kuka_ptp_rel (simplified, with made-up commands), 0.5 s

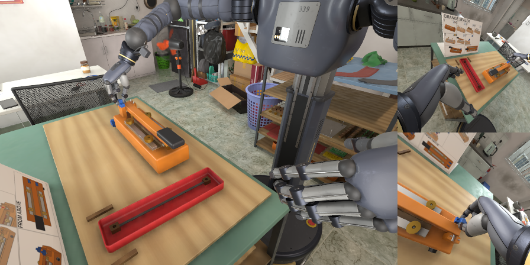R joints 87 73 -102 107 56 -49 51, 550 -366 130, 1 0 -100, 100 -4 1, 0, tips 13 36 124, 16 58 125, 6 45 63, -10 43 56, -22 42 51. L joints 35 51 -7 87 102 -89 20, 514 299 256, -35 -74 -57, -93 31 18, 96, tips 15 12 123, 21 -106 124, 4 -106 125, -13 -107 122, -28 -104 102. Torso joints 728. Base. Camera 766 372 441, -51 -67 -54, -78 63 -3

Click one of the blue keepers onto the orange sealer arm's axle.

R: PTP_REL {A1 1.53, A2 1.05, A3 1.21, A4 1.75, A5 1.50, A6 -2.35, A7 -1.03}
R: GRIP(0.0)
L: PTP_REL {A1 -0.69, A2 0.39, A3 0.58, A4 0.60, A5 0.39, A6 0.09, A7 0.01}
SET_base({forward 0.1, left 0.0, turn_left 0.04})
